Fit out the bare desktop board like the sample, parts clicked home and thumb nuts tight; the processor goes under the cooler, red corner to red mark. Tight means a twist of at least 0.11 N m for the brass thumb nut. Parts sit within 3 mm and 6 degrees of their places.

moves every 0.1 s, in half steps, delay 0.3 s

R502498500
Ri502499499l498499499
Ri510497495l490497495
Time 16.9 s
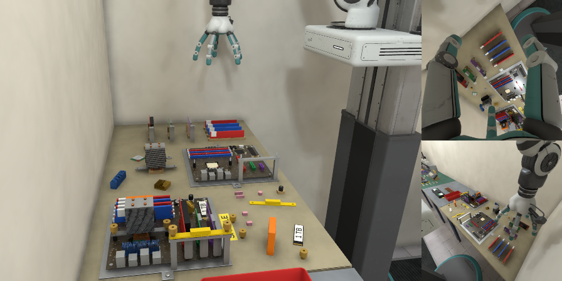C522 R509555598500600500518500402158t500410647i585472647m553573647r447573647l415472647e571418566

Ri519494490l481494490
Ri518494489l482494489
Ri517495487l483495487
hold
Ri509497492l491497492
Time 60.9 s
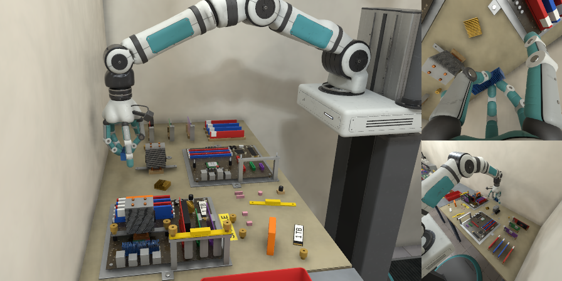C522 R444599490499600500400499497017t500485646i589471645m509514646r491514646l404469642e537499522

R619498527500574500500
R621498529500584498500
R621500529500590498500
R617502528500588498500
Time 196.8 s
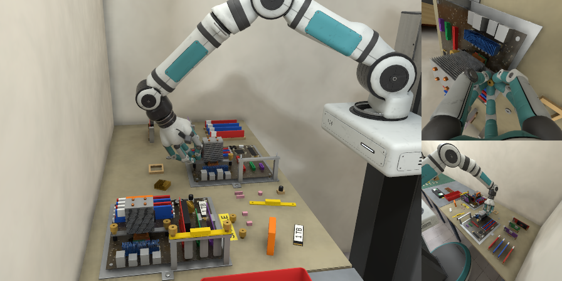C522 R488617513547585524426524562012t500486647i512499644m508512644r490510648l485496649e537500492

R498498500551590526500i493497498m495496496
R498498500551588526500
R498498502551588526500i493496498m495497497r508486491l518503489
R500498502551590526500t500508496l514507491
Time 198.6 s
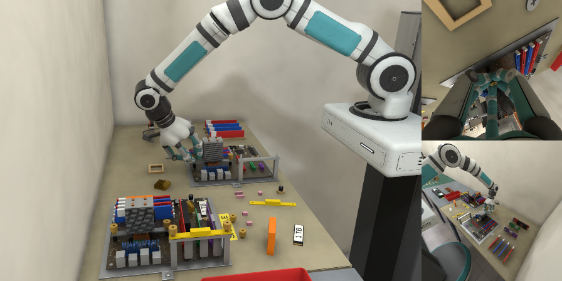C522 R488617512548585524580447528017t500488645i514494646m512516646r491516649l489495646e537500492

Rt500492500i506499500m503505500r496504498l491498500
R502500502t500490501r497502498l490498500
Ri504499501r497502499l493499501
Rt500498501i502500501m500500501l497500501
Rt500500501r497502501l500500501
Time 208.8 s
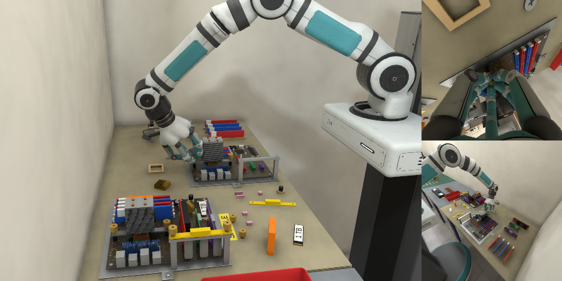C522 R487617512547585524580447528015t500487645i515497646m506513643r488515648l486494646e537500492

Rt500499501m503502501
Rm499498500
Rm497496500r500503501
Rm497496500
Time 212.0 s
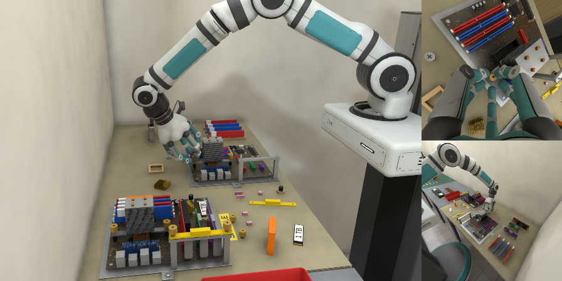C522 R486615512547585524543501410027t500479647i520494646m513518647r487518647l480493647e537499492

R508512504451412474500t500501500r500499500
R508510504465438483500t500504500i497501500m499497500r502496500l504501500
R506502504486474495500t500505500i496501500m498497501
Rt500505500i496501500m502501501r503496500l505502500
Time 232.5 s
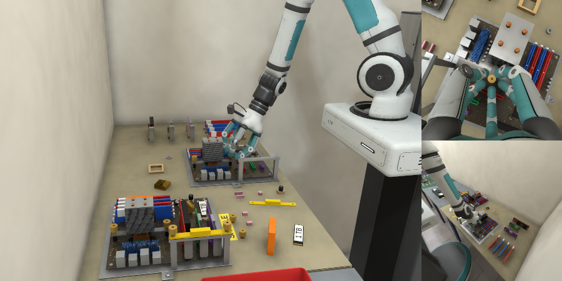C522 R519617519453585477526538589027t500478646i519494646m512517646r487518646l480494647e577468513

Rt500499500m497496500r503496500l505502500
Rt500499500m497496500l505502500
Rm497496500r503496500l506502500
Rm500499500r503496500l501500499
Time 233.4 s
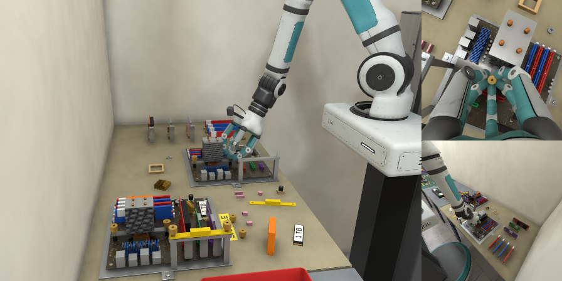C522 R519618518452585477526538589014t500482647i518495645m508511647r492511646l487496647e576469513

hold
Rr510487491
Rr510488491
R498498500496506500500
R498498500480536491500
R498500500461570481500
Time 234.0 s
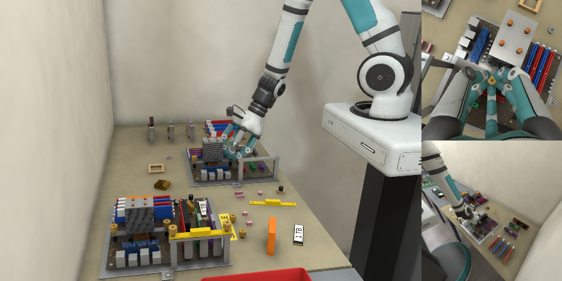C522 R519618518453585477526538589012t500483646i517496645m508510646r493510645l488496647e576469513

R498498500451584478500
R498498502449588478500i485507491m484487488r506487492l521502488
R498500502451588478500i486510491m481489488r503486492l520498489
R498500502451588476500i488512491m480490488r501485492l520493489
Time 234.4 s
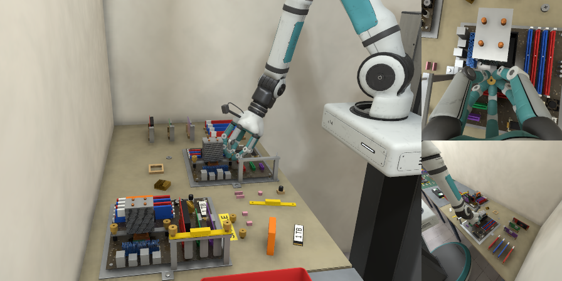C522 R519618518453585477564551558012t500483646i515492645m512507646r497511645l489501646e576469513

R498500502449588476500t500513492i490513492l522489488
R498498500451590476500i492508494m481494490r498486494l523486488
R496496500451590476500t500516491i490504494m483497493r497487496l525485487
R496496500451588478500m483499493r496488496
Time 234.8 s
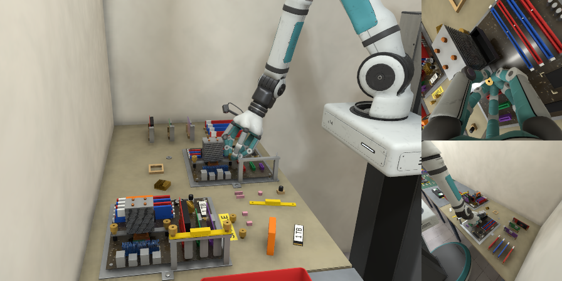C522 R519618518453585476588545486009t500482647i511495643m509504644r499510643l487505646e576469513

R494496502451590478500t500514492m483498492r503488492
R492496504451590478500i493505495m485498494r502489493l522484489
R490496504451590478500t500516491i493508494m490492492l518482492
R490498506449590478500t500515491i494506495
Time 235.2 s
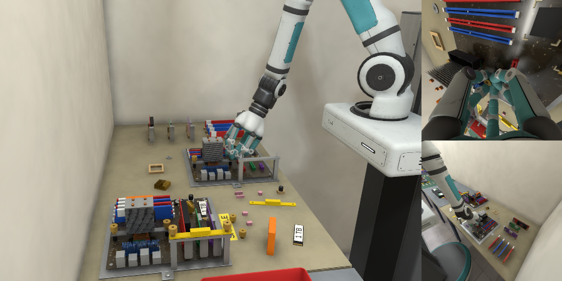C522 R520618518453585477561513422006t500483646i508494641m506503643r501508642l491507644e576469513

R490500508449590476500t500514492l515480494
R490500510453584478500t500513493l514492493
R488500512471554485500t500508496i499506499m490497495r496490497l510491496
Rt500504498i505504502m492501499r492494501l503489500
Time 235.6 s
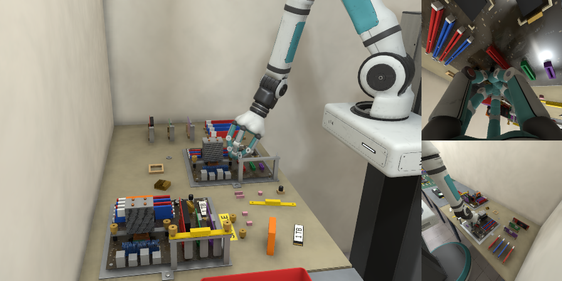C522 R520618517453585476499472404009t500484645i507492641m509501643r504511641l494509642e577469513

Rm492501499r491493501l502488501
hold
R500502500500500500500
hold
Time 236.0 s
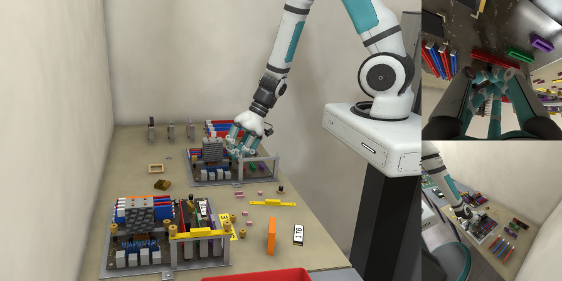C522 R519617517453585476476461411013t500483646i509493642m511504645r504515643l494511641e577468513

hold
hold
R500500500500500500500
hold
hold
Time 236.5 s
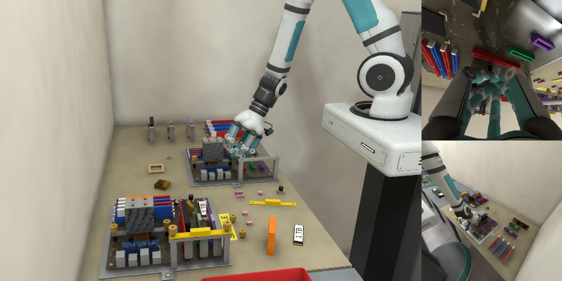C522 R520617517452584476476461411012t500483646i510493642m509505645r501515644l492508642e577468512

Rr496491498
R500500500500500500500l504491500
Rr497491498
Rm495498497
Rl503491500
Rr498491498
Rt500505498i502503501m497499498r500493498l501494500
R500500502t500502499i505502502m501504500r498497499l495492502
Rt500498500i508501503m505510502r494502501l488490504
Rt500497500i508501503m507512502r493504501l486489504
Rt500497500m505510502r494503501l488490504
Rm502505501r495502501l491490503
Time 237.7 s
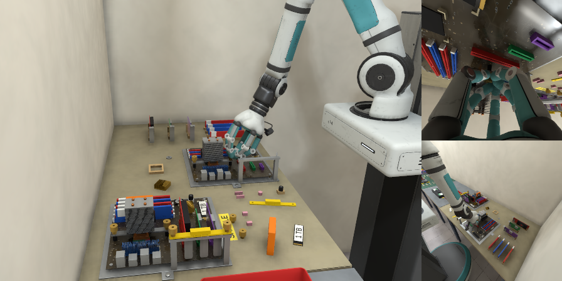C522 R519617517452584476477461411013t500481646i514493644m509506644r499515645l489506642e577468512

R502496504500502500500r496500500l498494501
R506490512500504498500r497500500l502498500
R509484516m499501500r498500500
R512478512r498500500l502501500
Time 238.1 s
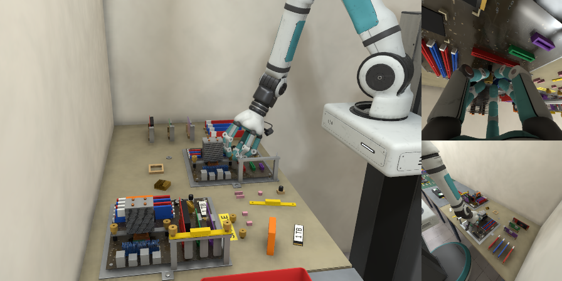C522 R519617517452584476476461411026t500478646i521494647m514517646r491517647l476494647e578468512

R512480506
Rl501501500
R502498500
Rr499500500l501500500
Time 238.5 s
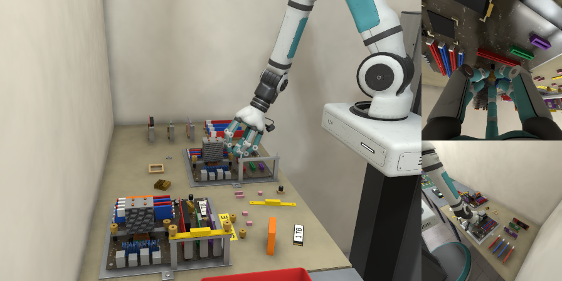C522 R521613520452585477475461411027t500478646i521494647m513517647r489517646l478493647e582465511

hold
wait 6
R502484500506490504500
R502468500512478506500
R502462500514474507500
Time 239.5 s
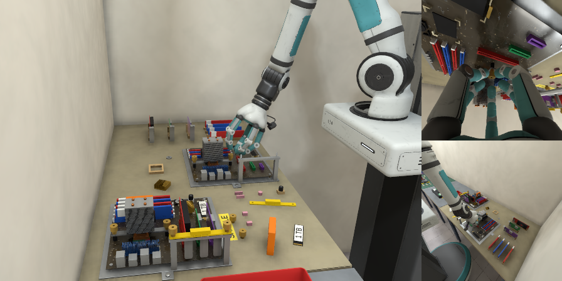C522 R522612520453585477475461411027t500478646i521494647m513517647r488517646l479493647e582465511

R500466500512478508500
R500480500508486504500
hold
hold
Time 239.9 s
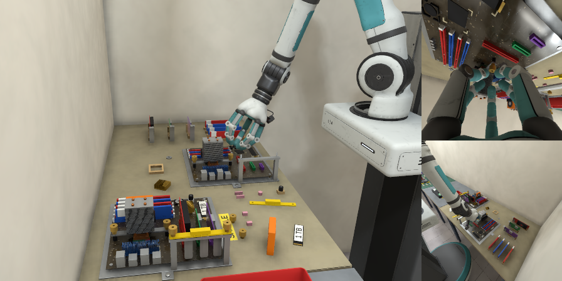C522 R522606520452585477490468406027t500478646i521494647m513517647r487517646l479493647e589462506

hold
hold
Rr500501500
Rt500491504i513495505m505508504r494508504l487496504
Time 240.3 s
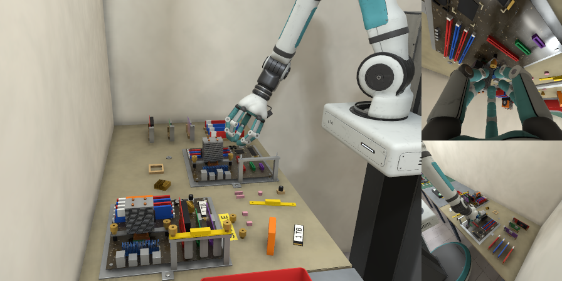C522 R522605520453585477494471405027t500478646i521494647m513517647r487517646l479493647e589462505

Rt500468507i543485506m518526507r481526507l457486506
Rt500449503i574476493m531543503r468543503l426476493
Rt500449497i572477481m533545496r467545496l428477481
Rt500463493i546485480m523532493r477532493l454485480
hold
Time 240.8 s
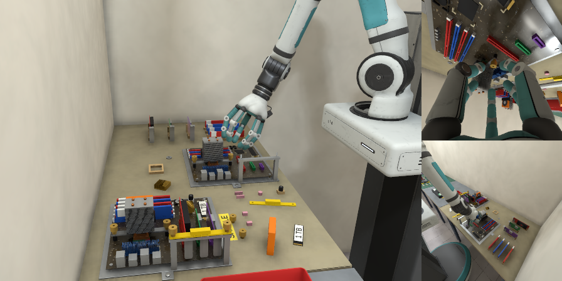C522 R522605520453585477494471405087t500447653i561480654m530541654r470541653l439480653e589462505

Ri512496490l489496492
Rl493498494
Rl495498496
Rt500506500m499499500r501499500
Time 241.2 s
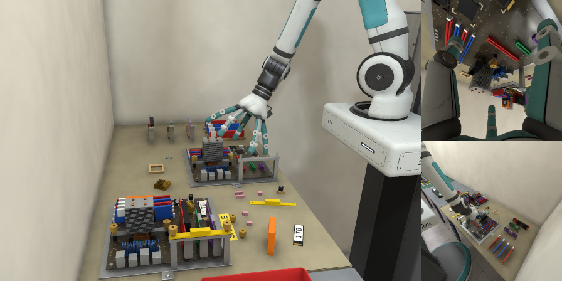C522 R522605520453585477494471405158t500410647i608465633m552572647r448572647l392465633e589462505

Rt500511500m497496500r503496500
Rt500512500m495493500r505493500
Rt500510500m495492500r506492500
Rt500507500m494492500r506492500
Rt500505500m494492500r506492500
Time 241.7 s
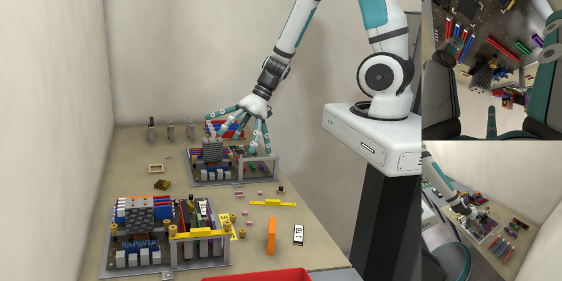C522 R522605520453585477494471405153t500418647i613463629m550570647r450569647l387463629e589462505

Rt500504500m494491500r506491500
Rt500504500m494491500r507491500
Rt500506500m494491500r507491500
Rt500507500m494491500r507491500
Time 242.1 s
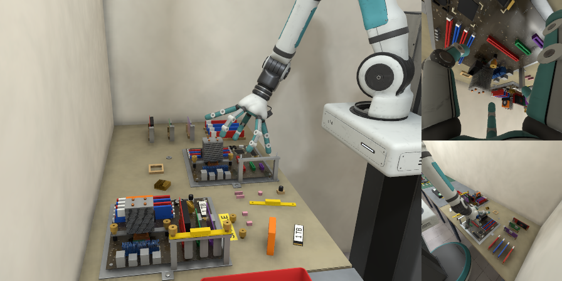C522 R522605520453585477494471405129t500428647i613463629m543559647r457559647l387463629e589462505

Rt500507500m493491500r506491500
Rt500507500m493491500r506491500
Rt500508500m493491500r507491500
Rt500508500m493491499r507491498
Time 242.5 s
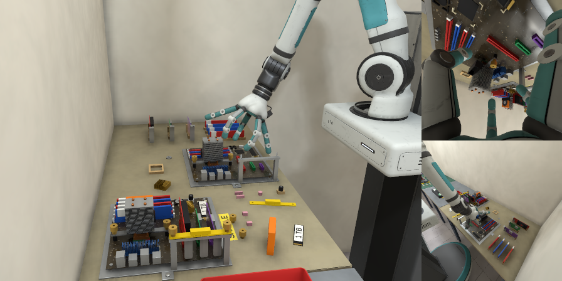C522 R522605520453585477494471405106t500435647i613463629m535548647r466548647l387463629e589462505

Rt500508500m493491495r507490494
Rt500509500m493491491r507490490
Rt500510499m494491488r506491489
Rt500511495m494491490r506492491
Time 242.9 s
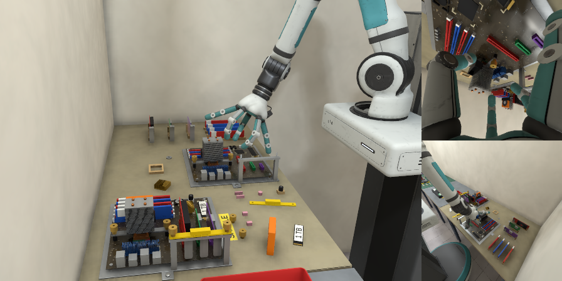C522 R522605520453585477494471405081t500445647i613463629m527537646r474537646l387463629e589462505

Rt500511491m494492494r506492495
Rt500511489m498497498r502497498
Rt500510491m498497500r502497500
Rt500510495m498497500
